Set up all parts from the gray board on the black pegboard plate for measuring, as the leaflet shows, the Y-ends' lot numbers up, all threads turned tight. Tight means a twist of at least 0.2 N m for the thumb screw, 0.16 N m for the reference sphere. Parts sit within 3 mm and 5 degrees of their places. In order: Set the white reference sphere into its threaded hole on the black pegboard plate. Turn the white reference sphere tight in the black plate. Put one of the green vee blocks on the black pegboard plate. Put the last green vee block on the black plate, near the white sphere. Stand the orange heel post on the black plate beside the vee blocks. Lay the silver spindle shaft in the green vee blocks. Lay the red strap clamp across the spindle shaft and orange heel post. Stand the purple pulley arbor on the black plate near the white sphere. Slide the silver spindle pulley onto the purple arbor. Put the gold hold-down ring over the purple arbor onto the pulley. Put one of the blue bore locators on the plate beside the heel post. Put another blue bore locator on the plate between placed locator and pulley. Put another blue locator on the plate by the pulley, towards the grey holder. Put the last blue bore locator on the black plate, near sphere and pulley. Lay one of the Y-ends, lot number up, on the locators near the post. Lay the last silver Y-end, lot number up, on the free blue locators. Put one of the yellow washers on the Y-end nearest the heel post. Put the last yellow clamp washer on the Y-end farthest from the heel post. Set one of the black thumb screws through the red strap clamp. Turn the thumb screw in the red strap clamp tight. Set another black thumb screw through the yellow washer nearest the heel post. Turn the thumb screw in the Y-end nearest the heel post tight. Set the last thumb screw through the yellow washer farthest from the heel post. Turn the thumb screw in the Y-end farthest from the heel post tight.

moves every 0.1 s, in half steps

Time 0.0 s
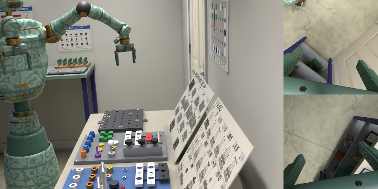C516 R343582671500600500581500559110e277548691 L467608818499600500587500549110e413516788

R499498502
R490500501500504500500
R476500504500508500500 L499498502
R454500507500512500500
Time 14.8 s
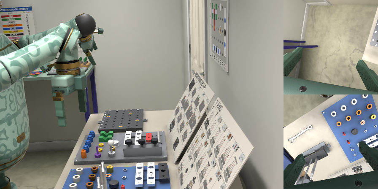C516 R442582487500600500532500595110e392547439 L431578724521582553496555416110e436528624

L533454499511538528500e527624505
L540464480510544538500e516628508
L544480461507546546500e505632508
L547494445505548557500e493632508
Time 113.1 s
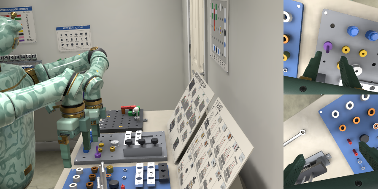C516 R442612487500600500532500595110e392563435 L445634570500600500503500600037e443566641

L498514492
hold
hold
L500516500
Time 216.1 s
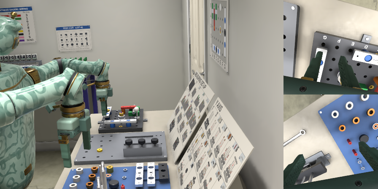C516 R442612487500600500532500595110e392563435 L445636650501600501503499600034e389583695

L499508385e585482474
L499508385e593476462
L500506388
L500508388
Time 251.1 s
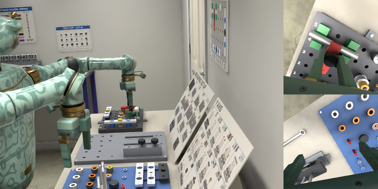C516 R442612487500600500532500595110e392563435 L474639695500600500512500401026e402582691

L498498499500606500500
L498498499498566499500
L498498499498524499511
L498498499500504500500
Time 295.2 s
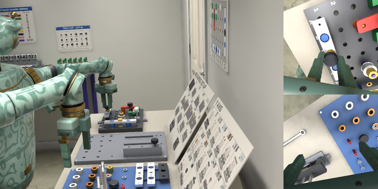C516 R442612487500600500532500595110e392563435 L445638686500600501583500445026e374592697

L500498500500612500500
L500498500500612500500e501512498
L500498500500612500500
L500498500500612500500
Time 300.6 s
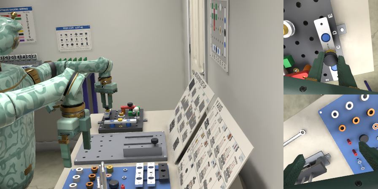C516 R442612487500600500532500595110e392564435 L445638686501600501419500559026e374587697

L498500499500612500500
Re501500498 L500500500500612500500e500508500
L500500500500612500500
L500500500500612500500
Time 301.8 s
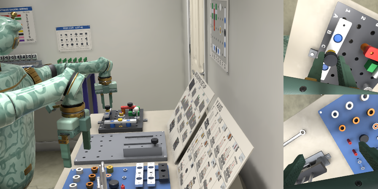C516 R442612487500600500532500595110e392564435 L445638686501600500600499504026e374590697

L500500500500612500500
L500500500500612500500e501510498
L500500500500614500500
L500500500500612500500
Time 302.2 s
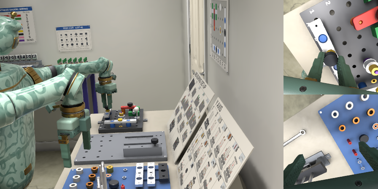C516 R442612487500600500532500595110e392564435 L445638686500600500577500436026e374592697

L500500500501612498500e501510498
L500500500501612498500
L500498500500614500500e501514498
L498498499500612500500
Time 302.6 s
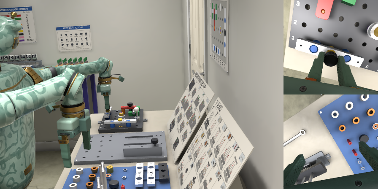C516 R442612487500600500532500595110e392564435 L445639686500600501495501400026e374594697

L500498500500612500500
L500498500500606500500e501510498
L500498500500566500500
L500498500500524500511
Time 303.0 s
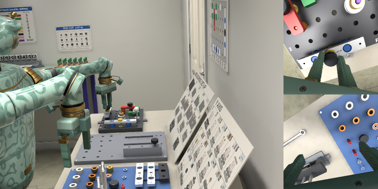C516 R442612487500600500532500595110e392564435 L445639686500600501441501420026e375596696

hold
hold
L498500499
L498500499500492500500
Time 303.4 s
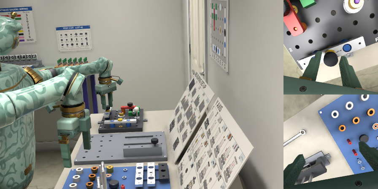C516 R442612487500600500532500595110e392564435 L445638686500600501440501420037e375596696

L498500499500454500500
L500498500500414500500e499492502
L500498500500392500500
L500500500500388500500
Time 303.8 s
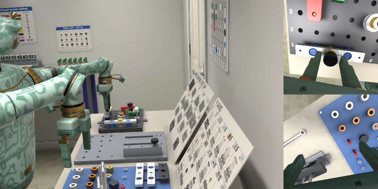C516 R442612487500600500532500595110e392564435 L446638686500600501498501400037e375594697

L497500501500388500500e497494501
L497500501501388498500
L500498500501388498500
L500500500500388500500e502490501
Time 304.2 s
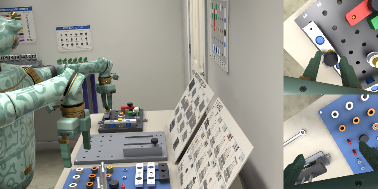C516 R442612487500600500532500595110e392564435 L445638686501600501572500430037e374592697

L500500500500388500500
L500498500500388500500e500496500
L498498499500388500500
L498498499500386500500
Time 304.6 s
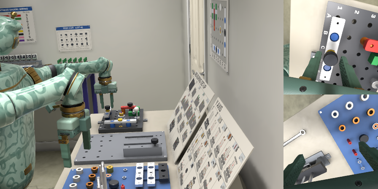C516 R442612487500600500532500595110e392563435 L445638686501600501600499506037e374591697

L498500499500388500500e500496500
L500500500500388500500
L499500502498388499500
L499498502498388499500
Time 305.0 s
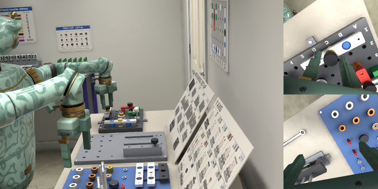C516 R442612487500600500532500595110e392564435 L446639686501600501571499570037e374589697

L498498499500388500500e500496500
L498500499500388500500
L500500500500388500500
L500498500500388500500e498496499
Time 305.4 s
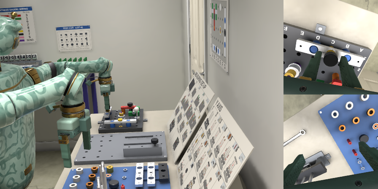C516 R442612487500600500532500595110e392564435 L446638686501600501486499599037e374588697

L498498499500388500500
L498500499498388499500
L500500500498388499500e498496499
L500498500500388500500
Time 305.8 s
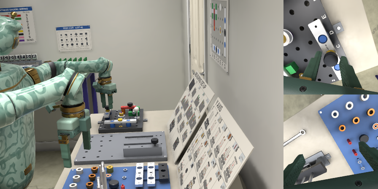C516 R442612487500600500532500595110e392564435 L446638686501600501418500557037e374587697

L500498500500388500500
L498500499500396500500e500496500
L497500501500434500500
L500498500500474500500
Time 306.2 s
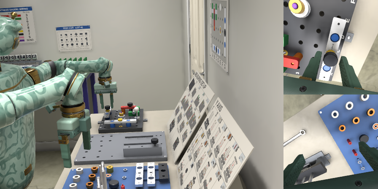C516 R442612487500600500532500595110e392564435 L445639686500600501400500500037e374586697

L500498500
hold
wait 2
L499502502500500500463
hold
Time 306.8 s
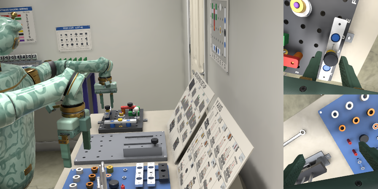C516 R442612487500600500532500595110e392564435 L446639686500600501400500500026e374586697

hold
hold
L500500500500508500500
L500500500500546500500
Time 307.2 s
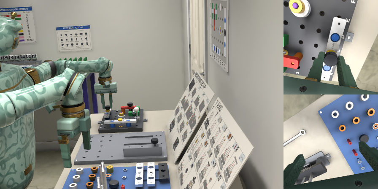C516 R442612487500600500532500595110e392564435 L445639686500600501400500506026e374586697

Re501500498 L500500500500588500500e498508499
L500500500500608500500
L500500500500612500500
L500500500500612500500
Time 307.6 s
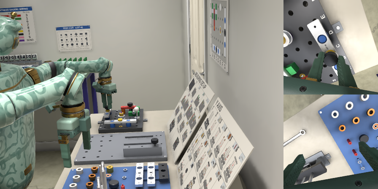C516 R442612487500600500532500595110e392564435 L446639686501600501426500567026e374587697

Re501500498 L500500500500612500500e500510500
L500500500500612500500
L500500500500612500500
L500500500500612500500
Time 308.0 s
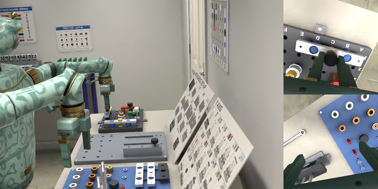C516 R442612487500600500532500595110e392564435 L446639686501600501499499600026e374588697

L500500500500612500500e499508497
L500500500500614500500
L500500500500612500500
L500500500500612500500e501506498
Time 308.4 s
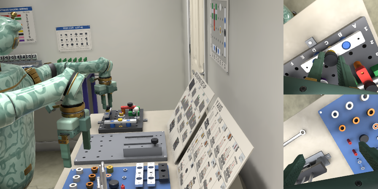C516 R442612487500600500532500595110e392564435 L445639686501600501573499569026e374589697

L500500500500612500500
L500500500500612500500e501510498
L500500500500612500500
L500500500500612500500
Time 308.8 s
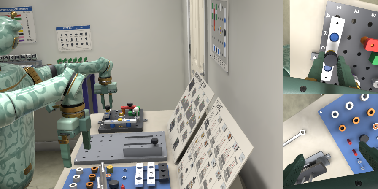C516 R442612487500600500532500595110e392564435 L445639686500600500599500483026e374591697

L500500500500612500500e501510498
L500500500500612500500
L500500500500612500500
L500498500500614500500e501512498
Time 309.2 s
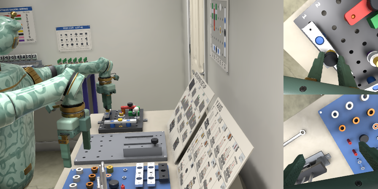C516 R442612487500600500532500595110e392564435 L445639686500600500563500422026e374592697

L500498500500612500500
L500498500501612498500
L500498500501612498500e501510498
L500498500500614500500
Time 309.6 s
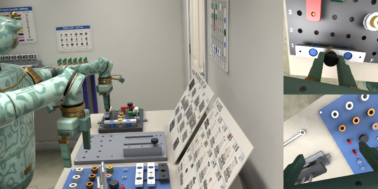C516 R442612487500600500532500595110e392564435 L445639686500600501475501403026e374594697

L500498500500606500500e501512498
L500498500500566500500
L500498500500524500511
L500498500500504500500
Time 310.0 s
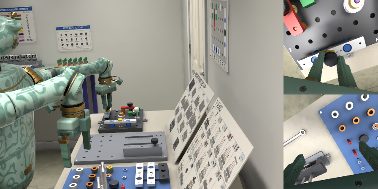C516 R442612487500600500532500595110e392564435 L445639686500600501439501421036e375596696

hold
hold
L498500499500492500500
L498500499500454500500
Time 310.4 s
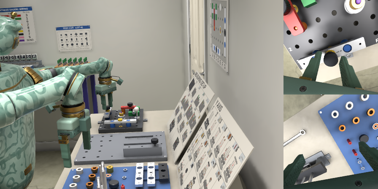C516 R442612487500600500532500595110e392564435 L446639686500600501441501420037e375596696

L500500500500412500500e497496501
L500498500500392500500
L497498501500388500500
L497500501500388500500e496490502
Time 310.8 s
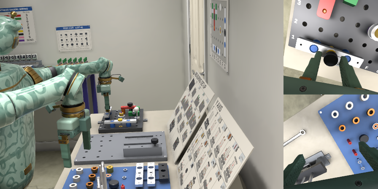C516 R442612487500600500532500595110e392564435 L445639686500600501508501400037e374593697

L500500500500388500500
L500500500500388500500
L500498500500388500500e500494500
L498498499500388500500
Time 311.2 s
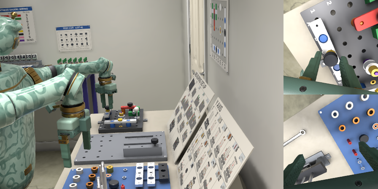C516 R442612487500600500532500595110e392564435 L446639686501600500585500447037e374592697

L500498500500388500500
L500500500500388500500e500496500
L500500500500388500500
L497500501500388500500
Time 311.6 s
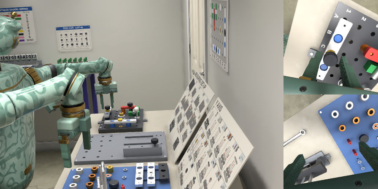C516 R442612487500600500532500595110e392564435 L446639687501600500596499526037e374590697

L497498501500388500500
L500498500500388500500e500496500
L501500498500388500500
L500500500500388500500
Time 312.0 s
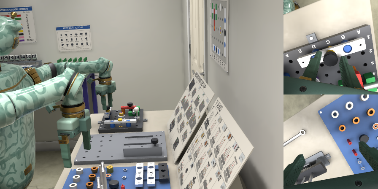C516 R442612487500600500532500595110e392564435 L446639686501600501546499589037e374589697

L498498499500388500500e500496500
L497498501500388500500
L497500501498388499500
L500500500498388499500e501496498
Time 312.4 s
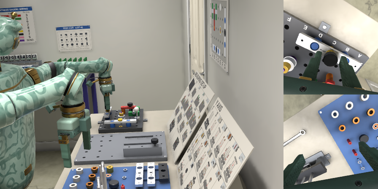C516 R442612487500600500532500595110e392564435 L445639687501600501476499597037e373587697

L500498500500388500500
L500498500500388500500
L498500499500388500500e501496498
L498500499500388500500
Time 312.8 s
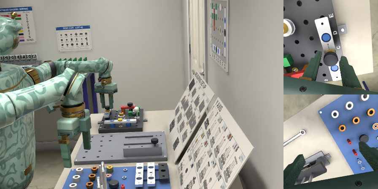C516 R442612487500600500532500595110e392564435 L445639686500600501408500539037e374586697

L500498500498396499500
L500498500498434499500
L498500499500474500500
hold
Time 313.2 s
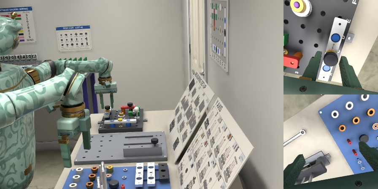C516 R442612487500600500532500595110e392564435 L446639686501600501400501500037e374585697

hold
hold
L499500502500502500463
hold
hold
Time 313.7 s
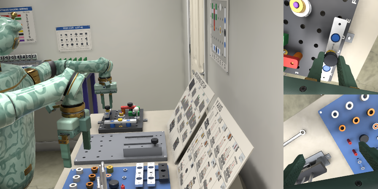C516 R442612487500600500532500595110e392564435 L445639686500600501400500500026e374585697

hold
L500500500500506500500
Re501500498 L500500500500542500500e500508500
L500500500500582500500
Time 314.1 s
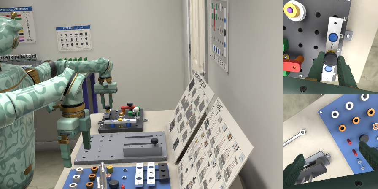C516 R442612487500600500532500595110e392564435 L445639686500600501401500513026e374586697

L500500500500602500500
L500500500500606500500
Re501500498 L500500500500606500500e500508500
L500500500500606500500
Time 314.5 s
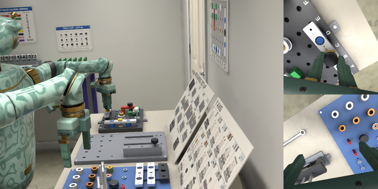C516 R442612487500600500532500595110e392564435 L445639686500600501445500583026e374587697

L500500500500606500500
L500500500500606500500e499506497
L500500500500606500500
L500500500500606500500
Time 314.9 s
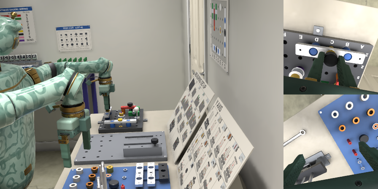C516 R442612487500600500532500595110e392564435 L445639686500600501519499598026e374588697

L500500500500606500500e501506498
L500500500500606500500
L500500500500606500500
L500500500500606500500e499510497
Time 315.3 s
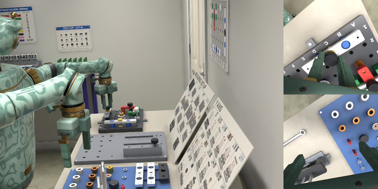C516 R442612487500600500532500595110e392564435 L445639686500600501583499556026e374589697

L500500500500606500500
L500500500500604500500
L500500500500606500500
L500500500500606500500e498512499
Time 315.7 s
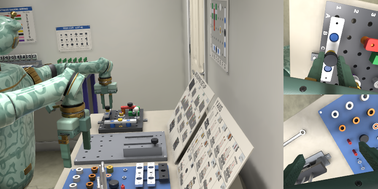C516 R442612487500600500532500595110e392564435 L445639686500600501598500482026e374590697

L498498499500606500500
L500498500500606500500
L500498500500606500500e498508499
L500500500501608498500
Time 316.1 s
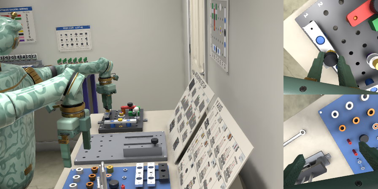C516 R442612487500600500532500595110e392564435 L445639686500600501566500425027e374592697

L498500499500608500500
L498500499500606500500e501510498
L500500500500604500500
L500498500500598500500e501512498
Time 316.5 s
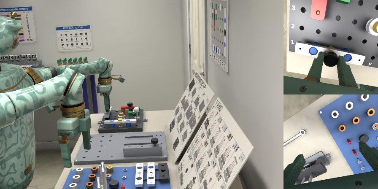C516 R442612487500600500532500595110e392564435 L446639686500600501486501401027e374594697

L498498499500596500500
L500498500500590500500
L500500500500558500500
L500500500500524500500
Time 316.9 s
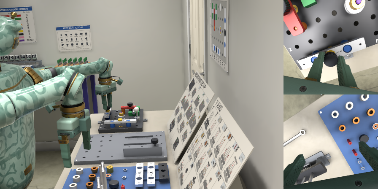C516 R442612487500600500532500595110e392564435 L446639686501600501441501419027e375595697

hold
hold
L497500501500522500500e501510498
L497500501500544500500
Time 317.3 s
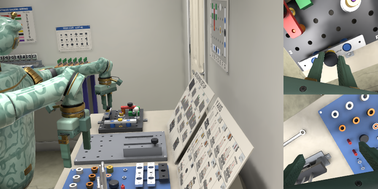C516 R442612487500600500532500595110e392564435 L445639686501600501432501427027e375596696

L500500500500546500500e506528494
L500498500500528500500
hold
hold
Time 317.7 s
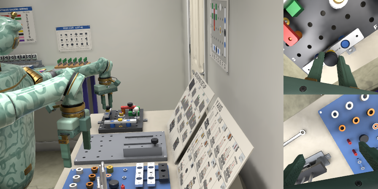C516 R442612487500600500532500595110e392564435 L445639687500600501420501440026e375599696

L500498500500500500513
hold
hold
L498486499
